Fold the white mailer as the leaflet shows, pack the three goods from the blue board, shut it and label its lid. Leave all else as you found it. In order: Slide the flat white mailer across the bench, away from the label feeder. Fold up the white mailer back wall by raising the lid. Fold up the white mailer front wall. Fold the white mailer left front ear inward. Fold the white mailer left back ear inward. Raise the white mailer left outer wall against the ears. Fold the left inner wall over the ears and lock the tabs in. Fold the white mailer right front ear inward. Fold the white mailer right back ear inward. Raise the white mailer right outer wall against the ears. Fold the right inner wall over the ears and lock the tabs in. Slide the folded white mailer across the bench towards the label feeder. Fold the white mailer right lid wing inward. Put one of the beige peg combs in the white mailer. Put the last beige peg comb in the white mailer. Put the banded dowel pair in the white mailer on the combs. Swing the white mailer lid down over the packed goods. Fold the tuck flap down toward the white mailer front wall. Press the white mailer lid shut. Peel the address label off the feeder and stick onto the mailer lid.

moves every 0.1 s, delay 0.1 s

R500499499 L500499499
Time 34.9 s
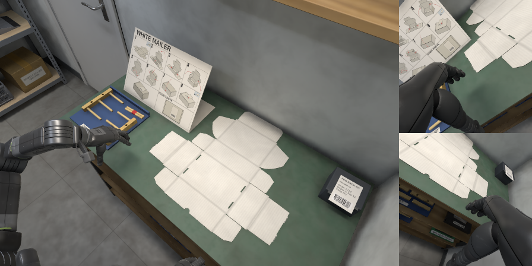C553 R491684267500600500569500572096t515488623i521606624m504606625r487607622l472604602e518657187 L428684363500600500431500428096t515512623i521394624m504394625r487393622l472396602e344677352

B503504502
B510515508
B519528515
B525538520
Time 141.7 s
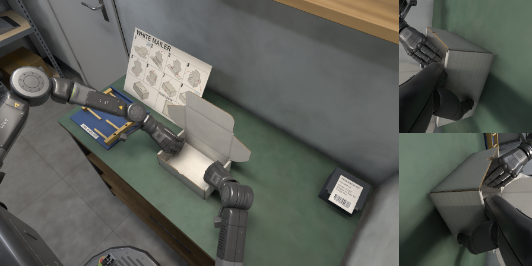C553 R521705350532583546417502555009t514535624i521560624m504558627r487558621l472559609e513688246 L479708385543583536444493583003t516462623i522442625m503447626r487450620l472449609e383622378

R494460495491503508500t500495500i500506500m500506499r500506500l500506500
R494458494491505510500t500489500i500512501m500513499r500510500l500510500 L498504499501500500500m503513493r501502499
R498464488495510516500t501489500i500511501r500511501l500511500 L499504499502500501500
R503471483499515522500i500507501l500510500 L499504499503500502500
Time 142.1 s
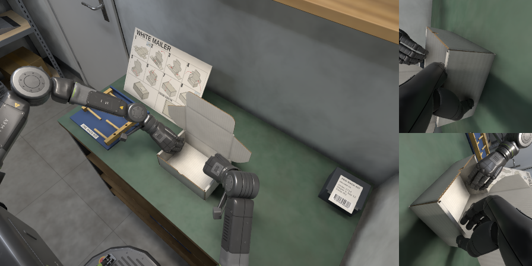C553 R519691347525590536420498560025t514528624i521569625m504567626r487566621l472567609e516682251 L479708385542583537444492582003t516462623i522442626m504447626r488450620l472450609e383622378

R507480479502518525500i500501501 L498504499503500503500
R509485478504520526500t500498501 L498505498502500503500
R509489478506521526500 L498505499502501503500
R509489479506521525500 L497505499502501504500
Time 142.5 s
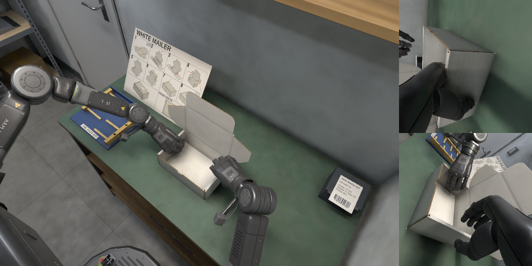C553 R521684339502593536443472577035t515522624i521572626m504572625r487572622l472574609e517683244 L479708385540583539444488582003t517463624i523443625m507447626r488451620l472450609e385620377

R509490479506521525500 L497505499502501504500
R509490480506520526500 L497505499502500504500t499466483r500500501
R510491482506520526500 L497505499502500503500i497520491r500501500
R511491486505520525500 L497505499503500504500
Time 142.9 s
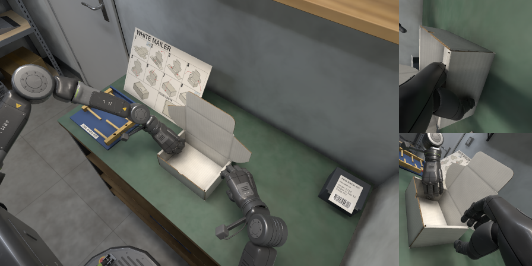C553 R525680331481587546481451585035t515522625i521572626m504572625r487572622l472574609e514690231 L479708385537583542445484582003t517463624i522442625m507448626r488451620l472450609e388617375

R513491492505520524500 L497505499
R515492497505520524500 L498505499502501504500
R517493503505519524500 L498505499502501504500
R519494508505519523500 L498505499502500504500
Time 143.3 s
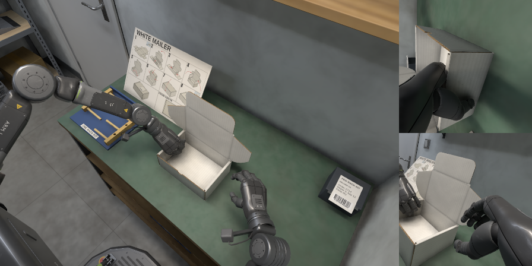C553 R530676329468574559522445581035t515522625i521572626m504572625r487572622l472574609e510695224 L479708385534583544446479581003t517463624i518443625m506448626r488452620l472450609e391615373

R520495512505519523500 L498505499502500503500e507498496
R520495513506520523500 L498505499502500503500e507500497
R521495513505520523500 L497505500502500504500e506500497
R521495513505519524500 L497505500502500504500e506500497
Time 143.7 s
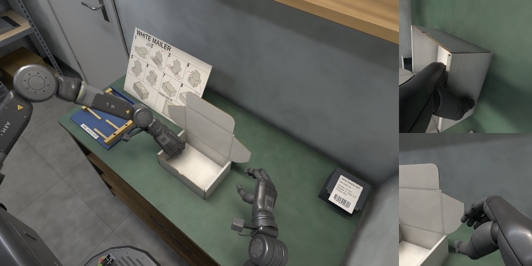C553 R538674334464558573558453566035t515522625i521572626m504572625r487572622l472574609e506698226 L479708385531582547447474581003t517463624i518443625m506448626r488452620l472450609e393613372

R520495513505519523500e489511521 L498505500502500504500t499466482i501520491r500501500e507500497
R519495513506519523500 L497505500502500504500e509500496
R519494514506520523500 L497506500502500504500e509501496
R519494515505520524500 L496506499502501504500t495463481i493513494m498509495r500501500
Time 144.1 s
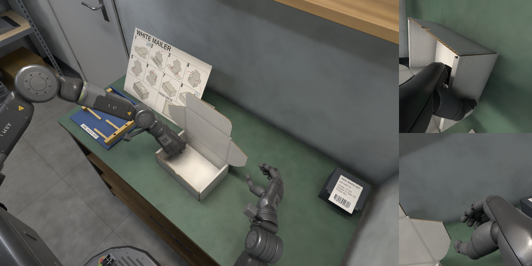C553 R548671340470539587588475541035t515522625i521572626m504572625r487572622l472574609e501704237 L479708385528582550447470579004t520467624i528446625m507451625r488453620l472450609e396612370

R518494519505519523500 L497506498502501504500i492511496m498508496
R516494525505517520500 L497506498502501504500
R510497533503511513500 Li498516493m500507497r500501500e506502498
R503498536
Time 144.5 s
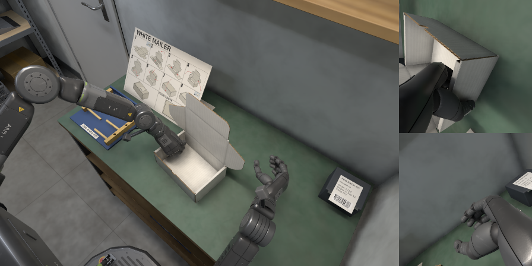C553 R555669350481526595598499520035t515522625i521572626m504572625r487572622l472574609e496704253 L478708385526582551449466579004t517465624i522444625m503450625r488454620l472450609e397611369

R500499526
hold
hold
hold
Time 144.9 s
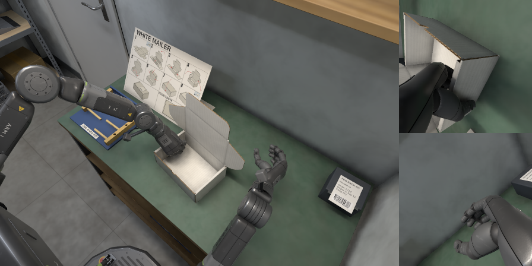C553 R555669356482526595598500519035t515522625i521572626m504572625r487572622l472574609e496702258 L478708385526582551449467579004t517466624i524444625m503450625r488454620l472450609e397611369

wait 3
R499500498
R499500497
hold
hold
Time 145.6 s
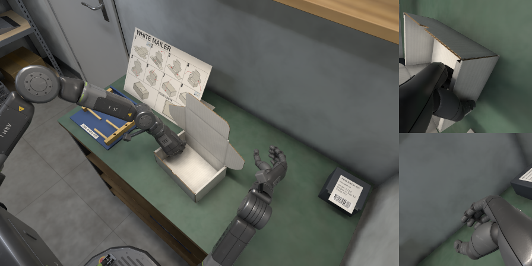C553 R555669356482526595598500519035t515522625i521572626m504572625r487572622l472574609e496703257 L478708385526582551448467579004t517466624i524444625m503450625r488454620l472450609e397611369

Lt497463481i496516493m501506498r500501500
hold
R495499495500502500500
R486499483500507500500
R476499475500510500500e476520489 Lt497463481i498517492r500501499
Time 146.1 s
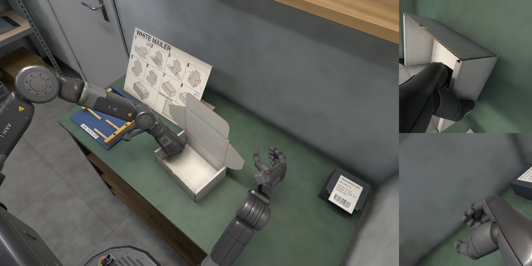C553 R554669354484527595599500517035t515522625i521572626m504572625r487572622l472574609e496703257 L478708385526582551449467579004t516465624i522444625m503450625r488454620l472450609e397611369

R469499480500509500500e481517485 Le503504500
R467498488e486513486
R466499492500498500500
R465499495500493501500
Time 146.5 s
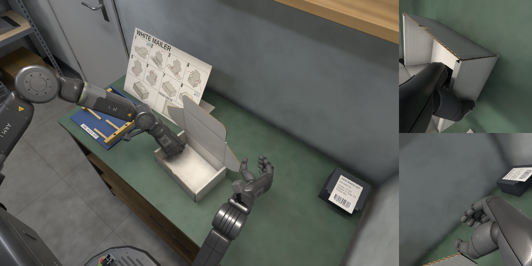C553 R543669347493527596600500507033t515524625i521572626m504572625r487572622l472574609e488710252 L478708385526582551449466579004t516465624i521444625m503450626r488455620l472450609e396612369

R465499501500488501500t500497500
R466498507500485500500
R469498511500483500500t501497500
R473498514500481500500t501497500
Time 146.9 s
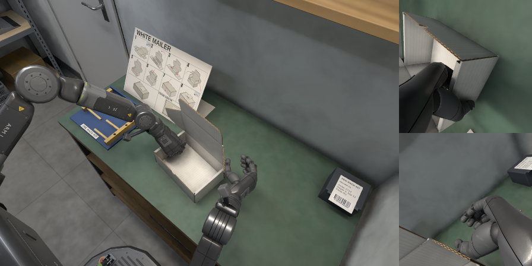C553 R529669347478527594597500523033t514523624i521572626m504572625r487572622l472574609e487712248 L478708385526582551449466579004t516465624i521444625m503450626r488454620l472450609e396612369

R482497515500480500500t501495500
R489497516500480500500t500492501
R494496516500480500500t500490501 Lt496463481
R495496516500480500500 L501505498
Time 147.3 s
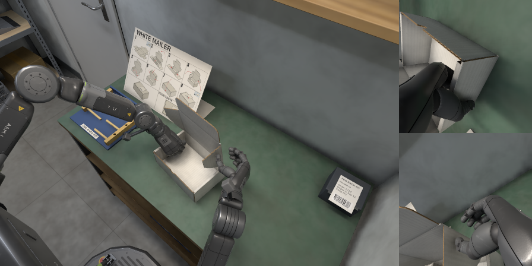C553 R522668352454526585588501548032t515525624i521572626m504572625r487572622l472574609e494708247 L478708385526582551449467580004t516465624i521444625m503449626r488454620l472450609e396612370

R492496518500480500500t501493501
R491498517500484500500t501497501
R493499511500491500500
Rt501501500
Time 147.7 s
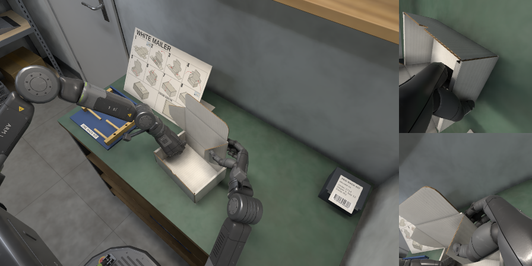C553 R519667358434526570573501568041t515516625i521572626m504572625r487572622l472574609e501701251 L478708385526582551449467579004t516465624i521444625m503449626r488454620l472450609e396612369

Rt501503500
Rt501504500
Rt501504500
Rt501504500
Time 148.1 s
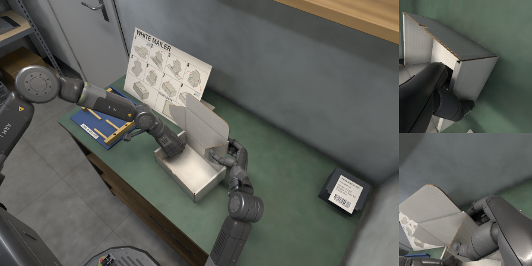C553 R518667358433526570572501569039t515518625i521572626m504572625r487572622l472574609e501700252 L478708385526582551449466579004t516465624i521444625m503449626r488454620l472450609e397612369

Rt501502500i500497500m500498500r500498500l500498500
R500499501t500501500i500493500m500495500r500494500l500494500
R501499502i500497500
R502500502t501512498i500494498m501498499r500495500l500494500
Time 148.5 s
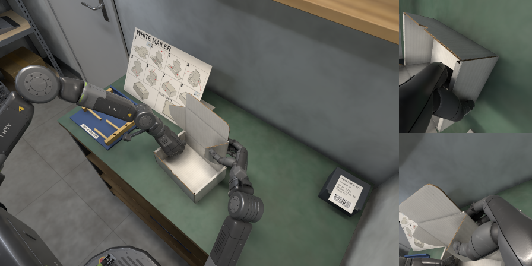C553 R518667359433526570573501569036t515518625i521569626m504569626r487569622l472571609e501700252 L478708385526582551449466579004t516465624i521444625m503449626r488454620l472450609e397612369

R502500502t502528492i500489496m501497498r501497499
R502500502t504540485i499483494m501493496r501495499 Lt495463481
R502499501t503532487i499483494m500493497r501493498
R502499501501501500500t502519493i499481493m500492498r500496499l500498500
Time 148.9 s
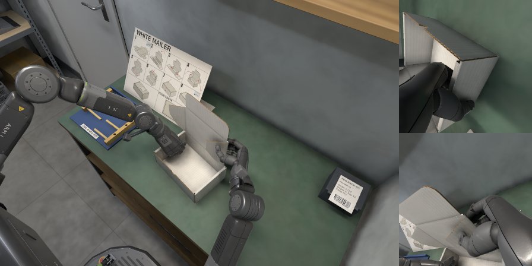C553 R519667360433526570572501569004t517544618i521562624m505564623r488564621l472567609e501700253 L478708385526582551449467579004t515465624i521444625m503449626r488454620l472450609e397612369

R503499500i500479492m500493499r500497499l500496500
R503499501t501513495i500479492m500492498l500495500
R502499501t501515494i499479492m500493498r500498500l500495500
R501499501t501518492m500493498r500498500l500495500
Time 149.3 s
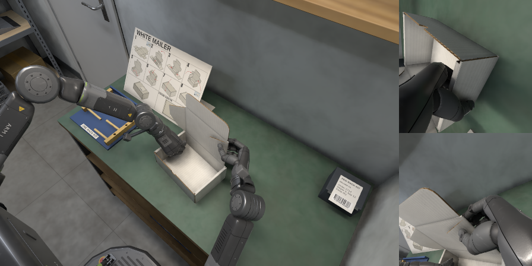C553 R520667360434526571573500568001t517543620i524558624m504559623r488560620l472562609e501700253 L479708385526582551449467579004t515465624i521444625m503449626r488454620l472450609e397612369

R500499500500500500500t501520491i495481492
Rt501521491i495481492m500493498r500498500l500497500
Rt501522490i496480491m500492497l500498500
Ri499478491m501491497r500497499
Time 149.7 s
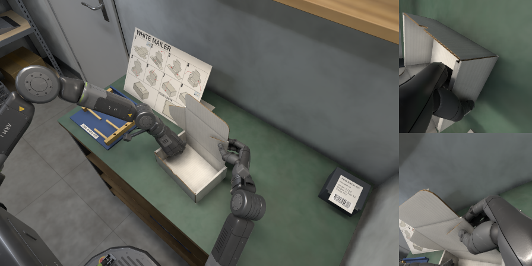C553 R521667360434526571573500568001t517542621i525557625m504558623r488559621l472558609e501700253 L479708385526582551449466579004t515465624i521444625m503449626r488454620l472450609e397612369

Rt501525488i491481491l501498500
hold
Rt503526488i498479490m500491496l502498499
hold
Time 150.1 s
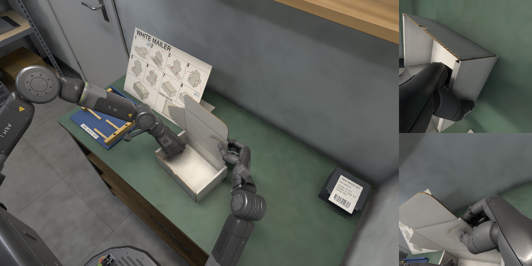C553 R521667360434526571573500568000t516540622i524555625m505557624r488558620l472557609e501700253 L479708385526582551449466579004t515465624i521444625m503449626r488454620l472450609e397612369

hold
hold
Ri501480491l500499500 L498501499498500497500t495467484i499515494m501506497e492508508
L498497499495500494500t497486495i500506498m501502499e479514516
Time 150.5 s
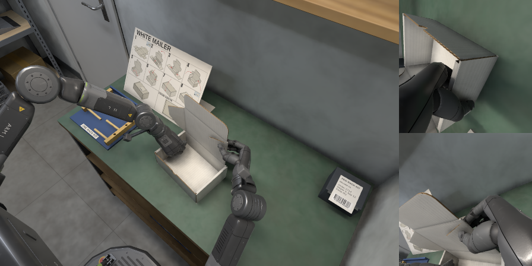C553 R521667360434526571573500568000t515540622i518555625m504556624r488558620l473557609e501700253 L479708385526582551449467579004t515465624i521444625m503449626r488454620l472450609e397612369

L497493500494500491500t500501500i500499500m500499500r500499500
R497501501m501490495 L497487499493500491500l500499500
L494469497488496494500t499502500i500498500m500499500r500499500l500497500
L490453496482491497500t499501500i500498500m500498500r500498500l500496500
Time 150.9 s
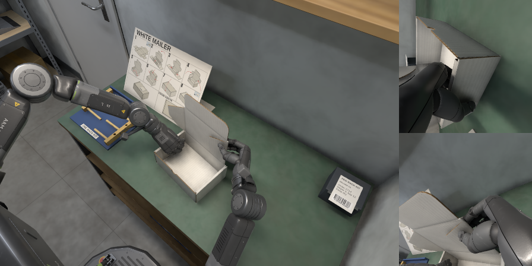C553 R521667360434526571573500568000t516541622i521555625m505556624r488558620l473557609e501700253 L478705385534583544445480581008t516468625i521443625m503448626r488453620l472449609e387617375

L481448497481486495500t499503499i500495500m500495499r500495500l500494500
L470456499483481491500t500508499i500490500m500486499r499482500l500487500
L459469503489477485500t500512500i500485500m501483499r500478501l500484500
L451480505494474480500t500508501i500489501r500483501
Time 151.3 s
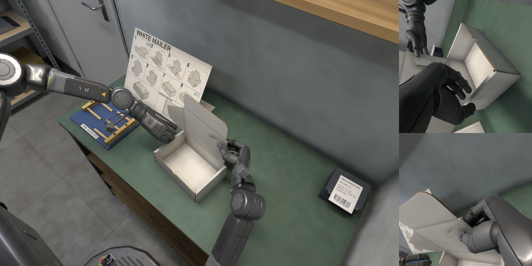C553 R520667360434526571573500568000t516541622i521555625m505556624r488558620l473557609e501700253 L470687384535589530428505570021t515473624i521435625m503438625r487441621l472439609e371611377

Rt502525488m500490494l499499500 L447486505497472477500i500496501r501491501l501490500
L451487504498473478500r500497500l500494500
L468492502499483486500t500499500i500501500
hold
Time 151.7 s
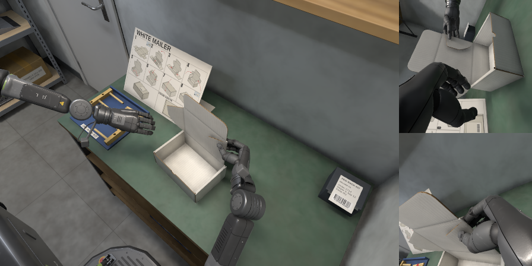C553 R520667360434526571573500568000t516540622i521555625m505556624r488558620l472557609e501700253 L450681386547578542413531539036t515479625i521428626m504428625r488428621l472426609e342611376

hold
hold
hold
Rt502524489m500489494l500498500 L499499499500499500500
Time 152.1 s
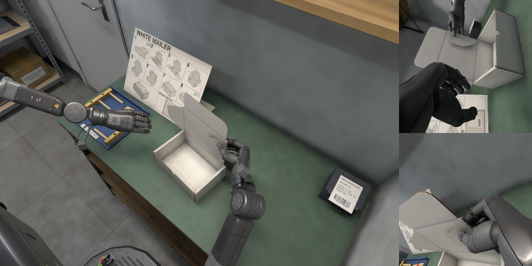C553 R520667361434526571573500568000t516540622i521555625m505556624r488557620l472556609e501700253 L449681387547577543413533537035t515478625i521428626m504428625r487428621l472426609e338612375

hold
L501497500500499499500
L504495503499498498500
L508492507498495495500
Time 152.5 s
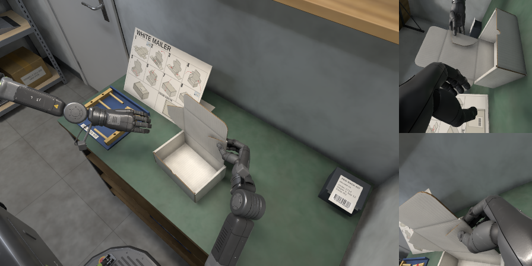C553 R520667360434526571573500568000t516540623i521555625m505556623r488557620l472555609e501700253 L449680387548577543413534536035t515478625i521428626m504428625r487428621l472426609e338612375

Ri499481491m500489493l501498499 L511488511497492493500e501511504
L514484516496489490500e501513505
L514480522494486487500e501517506
L514477528493482485500e501520507
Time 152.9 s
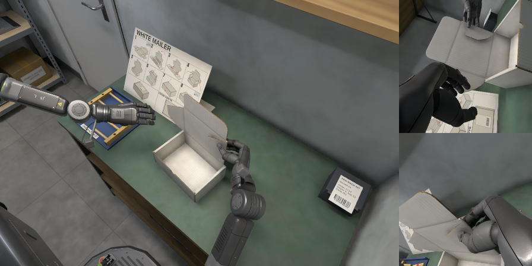C553 R520667361434526571573500568000t516540623i519555625m506555623r488557620l473555609e501700253 L454676392550574545414544524035t515478625i521428626m504428625r487428621l472426609e339615376

L510475535491479484500e501523507
L505477541489476483500e500522506
L498477547488473482500e501526506
L489482552486470482500e499528506
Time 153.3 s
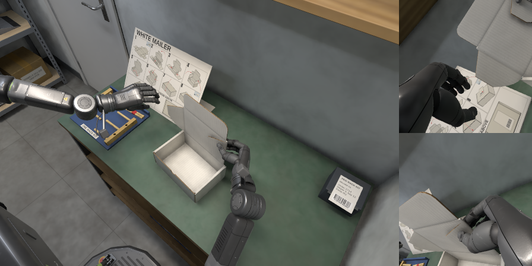C553 R520667360434526571573500568000t516540623i519555625m506555623r488557620l472555609e501700253 L458666408552569551424564491035t515478625i521428626m504428625r487428621l472426609e339623379

Re499500500 L479485555484467483500e497528504
L469494556482466484500e495528502
Re502499498 L459501555481464485500e495529501
L450510552480464487500e495528500
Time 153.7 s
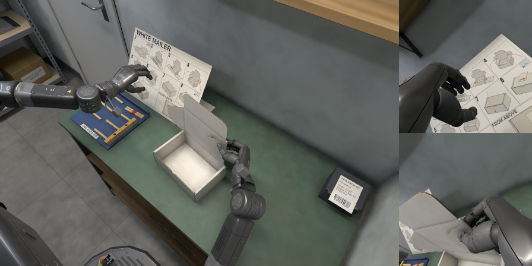C553 R520667361434526571573500568000t516540623i519555625m506555623r488557620l472555609e501699253 L448662430543571556454571446035t515478625i521428626m504428625r487428621l472426609e338634380

L442518546479464489500e494528499
L437521539478464490500e492526497
Rt501525489i501482492m499488493r500499500l500499500 L435527528478465492500e491523496
L435530520478467493500e490520495
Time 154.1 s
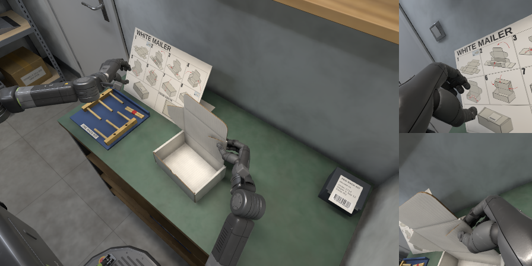C553 R520667361434526571573500568000t516540623i519555625m506555623r488557620l473555609e502699253 L424670448527582551500553415035t515478625i521428626m504428625r487428621l472426609e335645380

L437531511478470495500e491519495
L441529504479473496500e492517495
L447527498480475497500e492514495
L454523494482478497500e493512495
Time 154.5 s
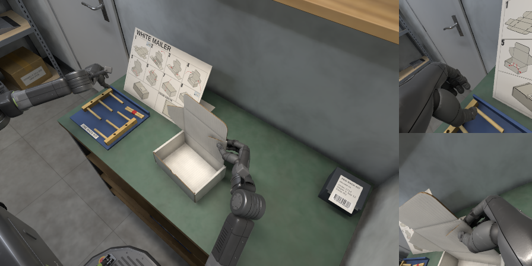C553 R520667360434526571573500568000t515540623i518555625m505555623r488557620l472555609e502699253 L399683451516593533539524411035t515478625i521428626m504428625r487428621l472426609e331653377

L461519491484482498500e493510495
L468515491487486499500e494508496
L475511491490489499500e495506497
L483507493493492499500e497504498
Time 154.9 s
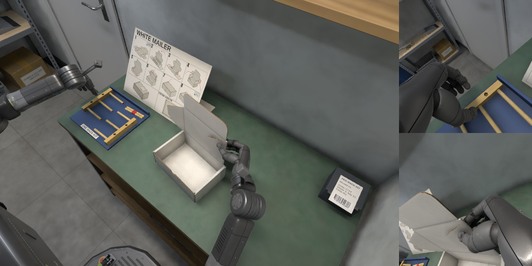C553 R520667360434526571573500568000t515540623i518555625m505555623r488557620l472555609e502699253 L383692448514598516560505420035t515478625i521428626m504428625r487428621l472426609e327657375

L490503495495496500500
hold
hold
hold
